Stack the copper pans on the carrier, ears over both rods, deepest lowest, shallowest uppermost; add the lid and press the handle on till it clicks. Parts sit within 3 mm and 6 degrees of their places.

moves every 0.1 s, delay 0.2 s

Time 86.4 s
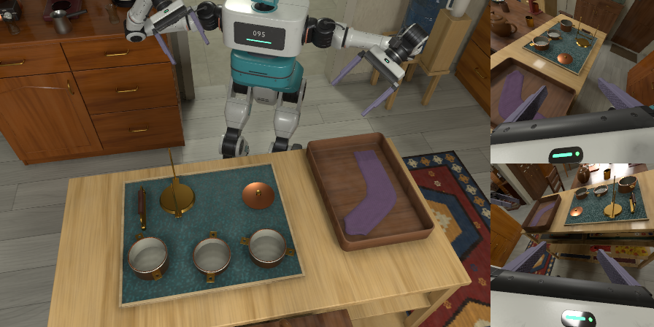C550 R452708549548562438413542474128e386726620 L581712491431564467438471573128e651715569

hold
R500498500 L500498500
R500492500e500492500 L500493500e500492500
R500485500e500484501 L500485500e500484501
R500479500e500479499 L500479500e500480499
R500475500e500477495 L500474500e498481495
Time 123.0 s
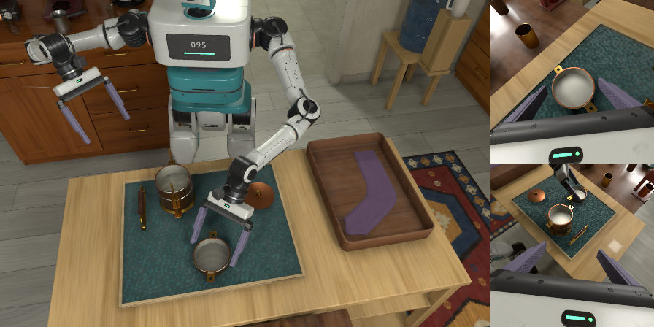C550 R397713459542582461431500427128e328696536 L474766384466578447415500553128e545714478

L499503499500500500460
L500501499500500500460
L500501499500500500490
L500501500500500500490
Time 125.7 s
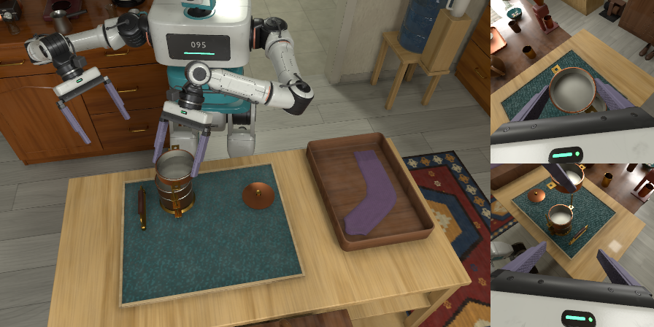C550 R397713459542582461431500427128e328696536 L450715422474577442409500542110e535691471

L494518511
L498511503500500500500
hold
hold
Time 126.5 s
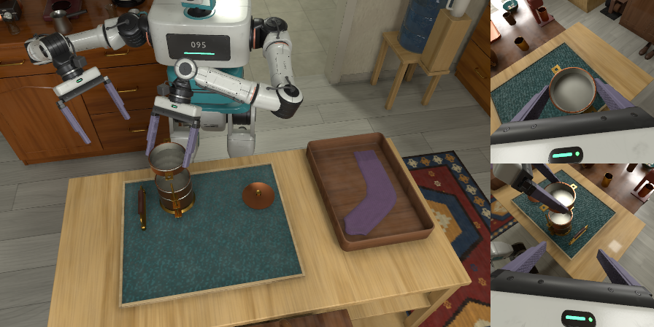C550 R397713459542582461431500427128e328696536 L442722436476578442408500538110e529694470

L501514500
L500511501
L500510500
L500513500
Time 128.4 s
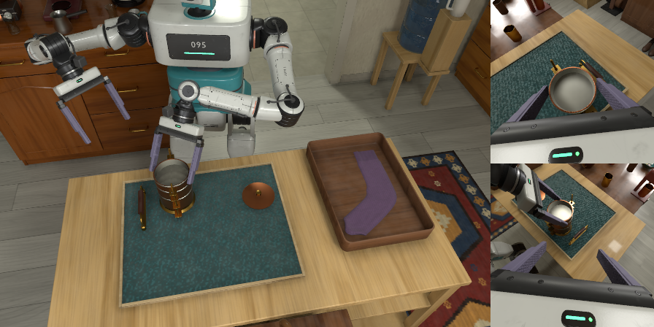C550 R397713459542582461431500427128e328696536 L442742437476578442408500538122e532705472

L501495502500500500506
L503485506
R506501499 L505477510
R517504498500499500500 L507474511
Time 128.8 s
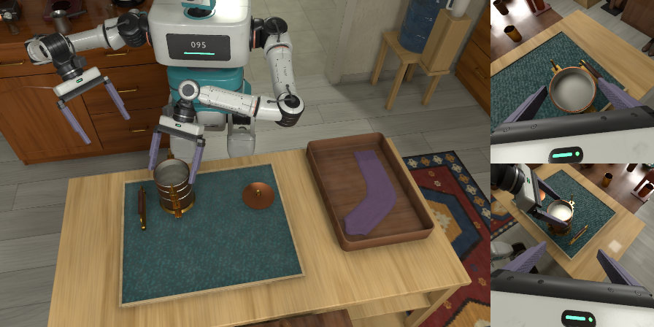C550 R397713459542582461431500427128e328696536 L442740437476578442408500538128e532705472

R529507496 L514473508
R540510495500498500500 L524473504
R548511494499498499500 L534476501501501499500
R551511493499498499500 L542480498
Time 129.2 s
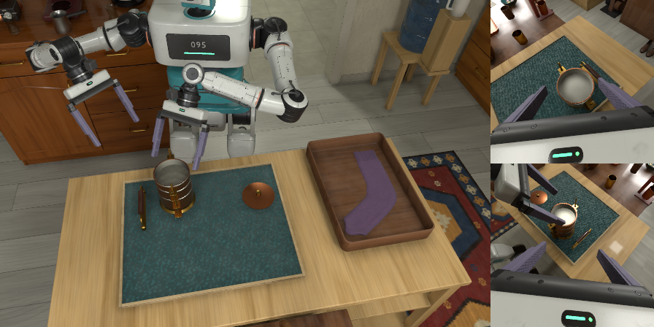C550 R406715457542582461432500426128e330698530 L447728441476577442408500538128e534700472

R551511493499498499500 L547485497501501500500
R551512494499498499500e527508463 L550491496501502500500
R550512494499498499500 L551495496501502499500e550498523
R550511493499498499500 L551496496501501499500
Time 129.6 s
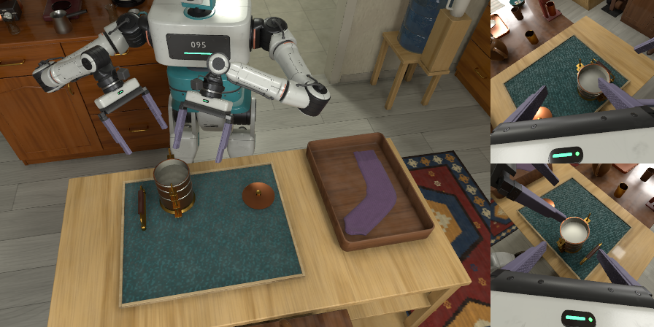C550 R429721455545581462435500424128e340705512 L466720440475578443408500540128e550696475

R550511494499498499500 L551495496501501499500
R550512494500498499500 L551497497
R550512493500498499500 L551497497501501499500
R550511493499498499500 L551496496501501499500
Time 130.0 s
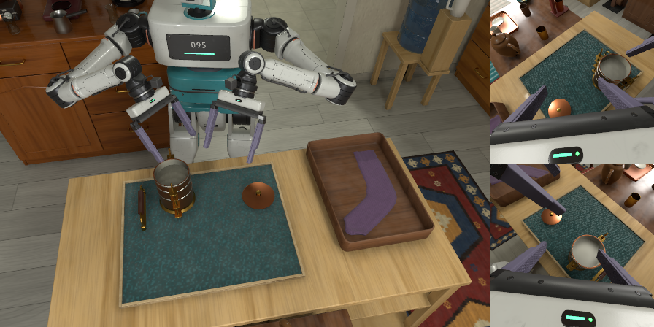C550 R451726452546580462437500422128e354708497 L489718439474579445409500542128e571696487

R550511494499498499500 L551496496501501500500
R550511494499498499500 L551496496501501500500
R550514493499498499460 L551496496501501499500
R548517493499498498460 L551496496501501499500
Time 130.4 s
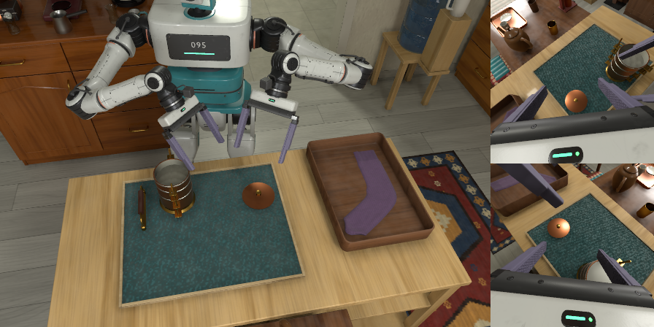C550 R473731449548580464439500420128e372710487 L511717437473580446410500544128e587695504

R544524494499498498460 L551496496501501499500
R539531495499498499500 L551496496501501499500
R534535495499498499500 L549496496501501499500
R529537495499498499460 L546496497
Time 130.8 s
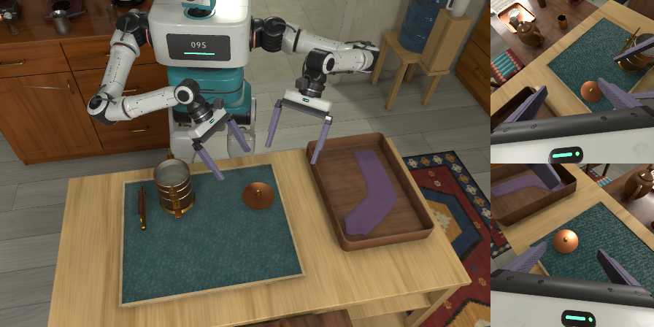C550 R494740446550579464442500419120e389713482 L534715435473581448411500546128e596692520

R521532495499498499460 L538497497
R513524495500499499460 L527498498500501499500
R506515496500499499470 L515499499
L506499499
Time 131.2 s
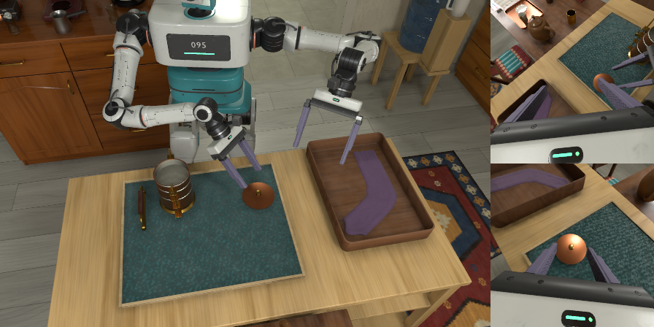C550 R505755444552578465444500417065e399719483 L553713434473582449412500547128e599689530

hold
L500500500
hold
hold
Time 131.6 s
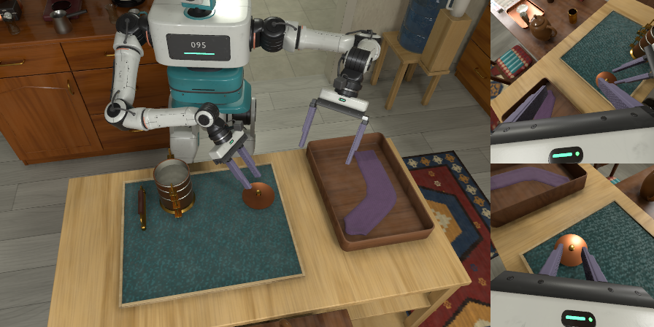C550 R506757443552578465445500416045e400721484 L555713434473582449412500547128e600689532

hold
R504509497
R508517495
R509520494
R509519494
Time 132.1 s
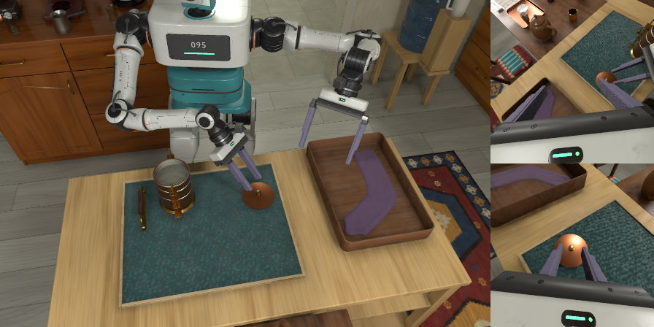C550 R508760442552578466445500417045e400721484 L555713434473582449412501547128e600689532

R507515496
R505511497500500500460
R503506498500500500460
R502502499500500500460
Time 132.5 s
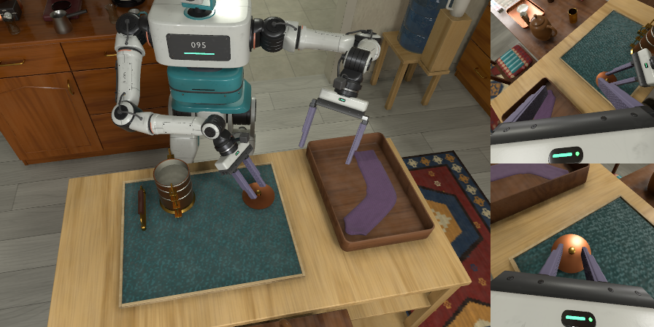C550 R511767440552578466445500417045e404724486 L555713434473582449412501547128e600689532

R500501499499500500460
hold
hold
hold
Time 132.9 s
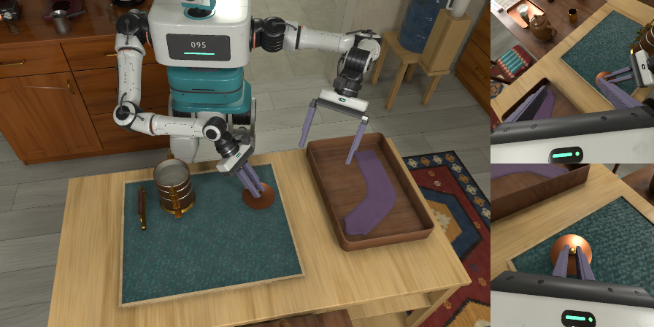C550 R512768440553578465445500416017e405725486 L555713434473582449412501547128e600689532

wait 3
R499490500500500500500
R498479500500501500500
R494469499500503500500
R488466499500505500500
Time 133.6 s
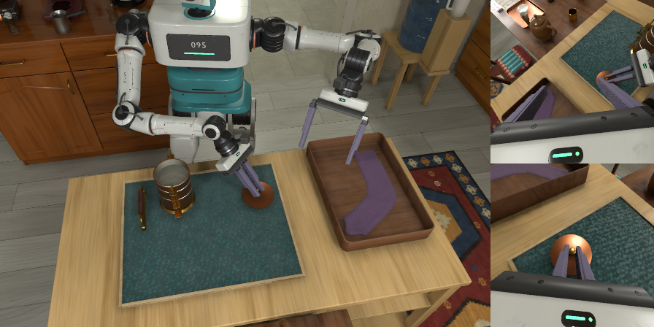C550 R511765440552578465445500417016e405724486 L555713434473582449412501547128e600689532

R478463499500507500500
R468463499500509500500
R462465498500510500500
R459467498500511500500
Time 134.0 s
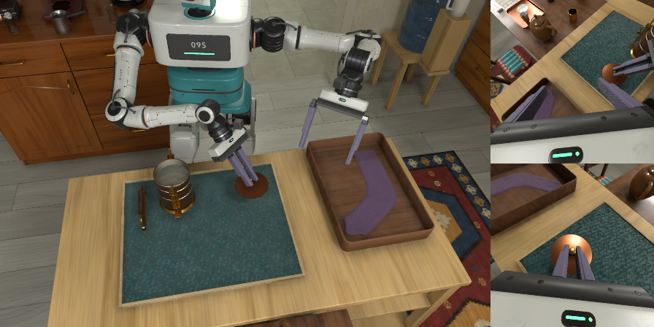C550 R504750439549578460437500422016e401719483 L555713434473582449412500547128e600689532

R458468498500511500500
R458468498500510500500
R458468498501510500500
R458468498501510501500
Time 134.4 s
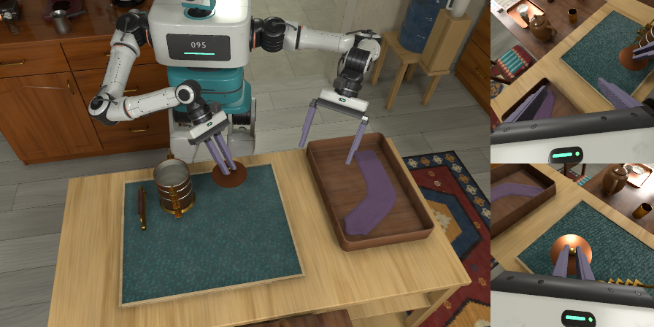C550 R486736439542577453426500433016e390713482 L555713434473582449412500547128e600689532

R458468498500511501500
R458468498500511500500
R457470498500511500500
R456476498500511500500
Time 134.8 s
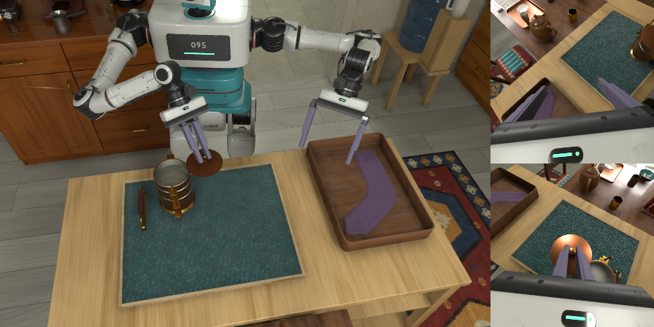C550 R467722438534578447416500445016e380707483 L555713434473582449412500547128e600689532

R456493498500510501500
R460510499500509501500
R474518499500507500500
R489516499500505500500
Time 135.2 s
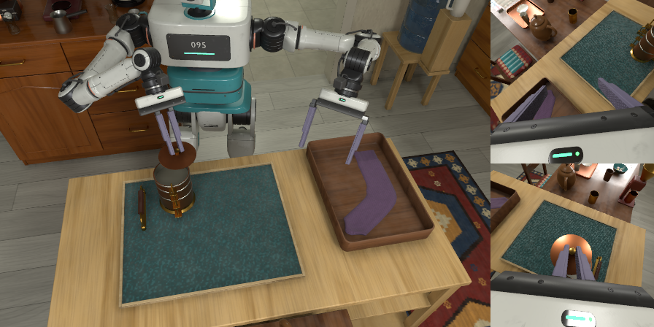C550 R448715437526578442409500459016e370702486 L555713434473582449412500547128e600689532

R497510500
R500503500
hold
hold
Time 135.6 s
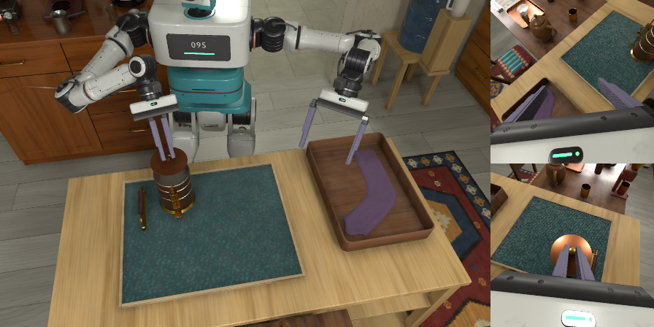C550 R443721437522578441406500465016e364706490 L555713434473582449412500547128e600689532

R500508501
R500517501
R500521500
R501521500
R501517501
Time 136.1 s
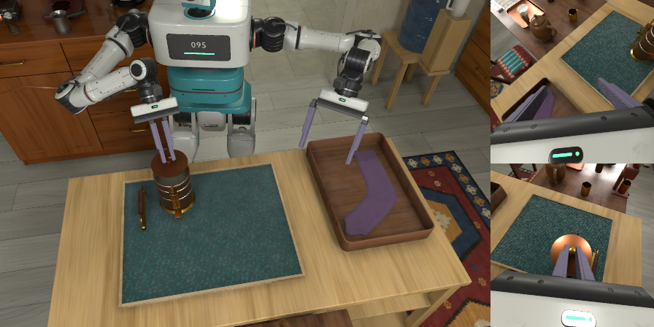C550 R443724437522578441406500465016e364708491 L555713434473582449412501547128e600689532

R500512501
R499509500
R499507500
R500504500
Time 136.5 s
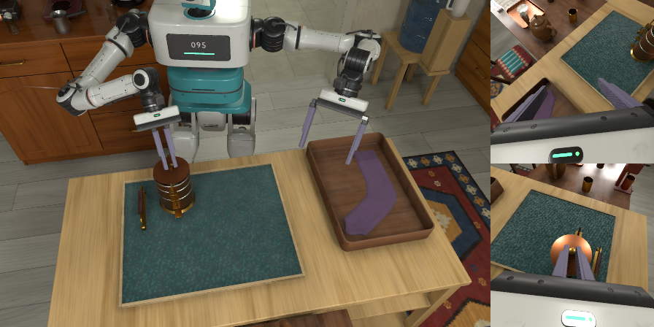C550 R444732437522578441407500465016e363712493 L555713434473582449412501547128e600689532

hold
hold
R500501500501500500513
hold
hold
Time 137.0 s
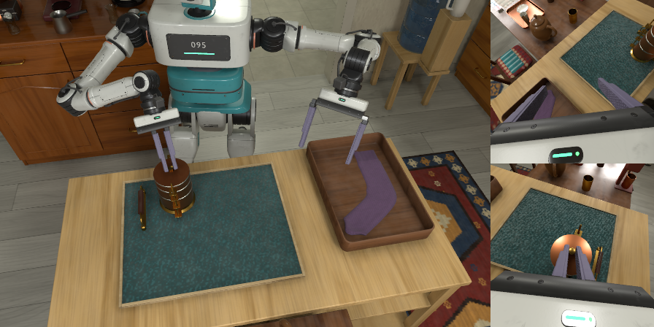C550 R443734437522577441406500465016e362713494 L555713434473582449412501547128e600689532

hold
hold
hold
R500494503500500500516
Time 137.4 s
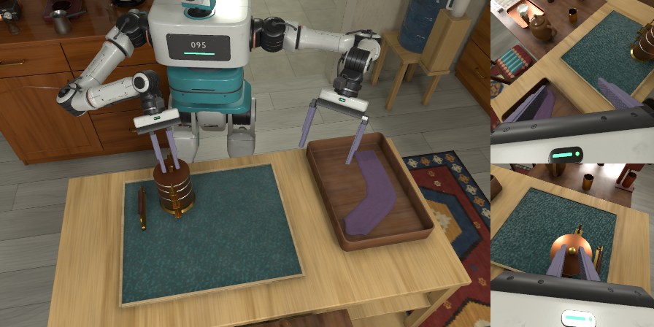C550 R443734437522578441406500465029e362713494 L555713434473582449412501547128e600689532

R498484507
R493476509
R488475510500501499500
R478482504501502497500
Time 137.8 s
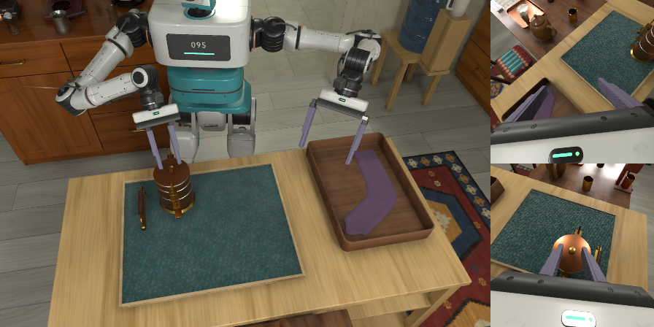C550 R443730439522578441407500465045e362712493 L555713434473582449412501547128e600689532

R465496493503503494500
R456508485505505492500
R454515482505506491500
R460525484505506490500
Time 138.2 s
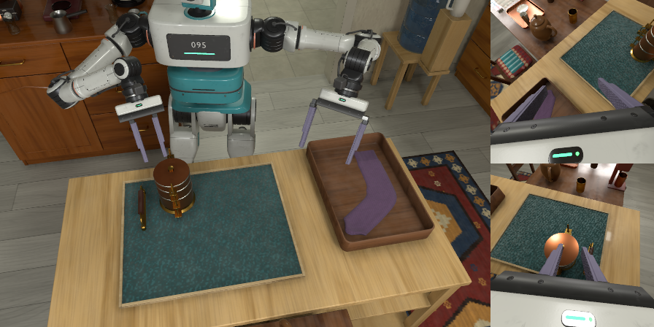C550 R431724439525578443405507468045e354709498 L555713434473582449412500547128e600689532

R470538489505506490500
R481546492504505491500
R490548494504505492500
R497541495503504493500
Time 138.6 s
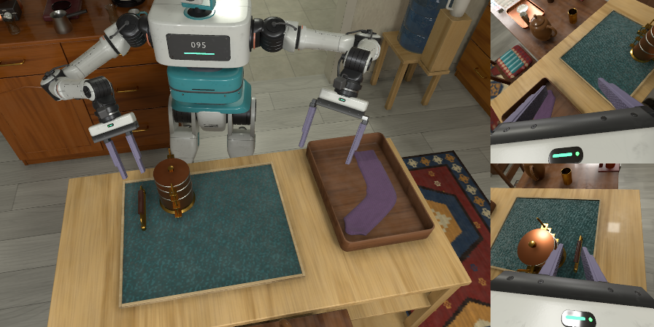C550 R415738433532578447405524478045e343714513 L555713434473582449412500547128e600689532

R502529494502503495500
R503516495501502497500
R502506498
hold
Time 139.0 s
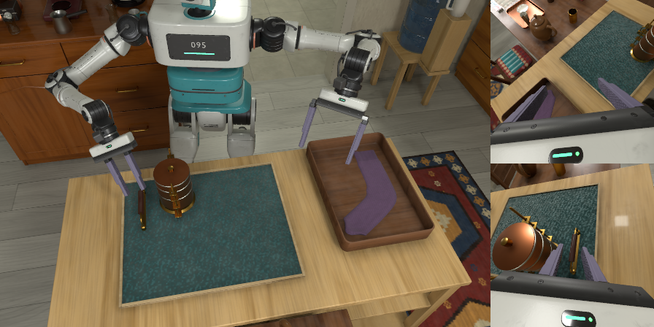C550 R414753430537577448407534484045e341720520 L555713434473582449412501547128e600689532

R500500500
hold
R502505498
R504512495
R506518492
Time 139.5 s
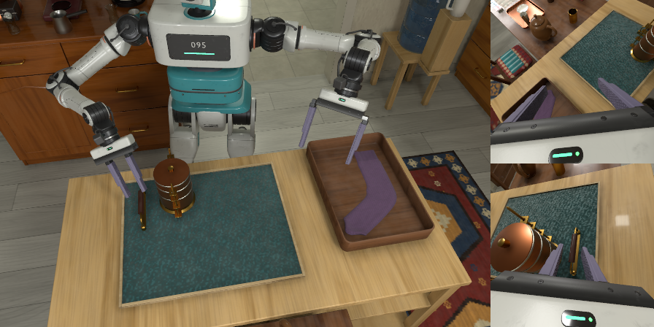C550 R414754430537577448407534484045e342721520 L555713434473582449412501547128e600689532

R507520490
R506518492
R504513494
R503507496500500500460
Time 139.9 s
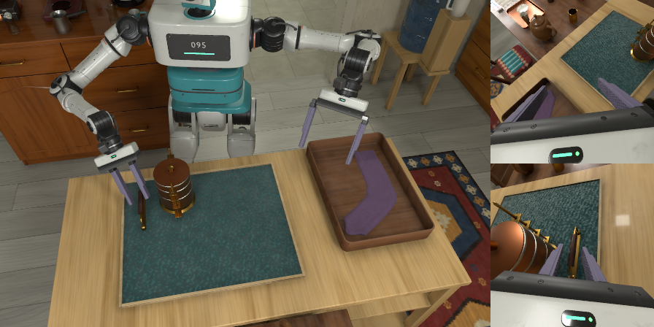C550 R417761427537577448407534484045e345725519 L555713434473582449412501547128e600689532

R502504498500500500460
R500502499500500500460
hold
hold
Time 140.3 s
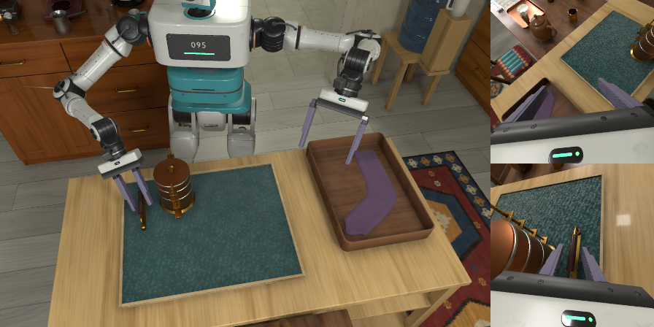C550 R418765425537577448407534484045e347726518 L555713434473582449412501547128e600689532

R500500500500500500473
hold
hold
hold
